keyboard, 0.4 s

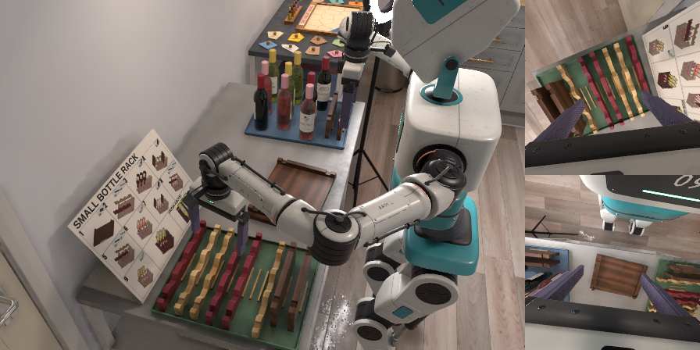R 244 721 1088, 0 100 0, -30 0 -95, 128. L -119 867 734, -6 100 0, -86 -6 51, 128. Base. Camera 1060, 0 67 75, 100 1 0

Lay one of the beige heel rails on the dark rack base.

L> d1 s2 B 0 0 -3.7
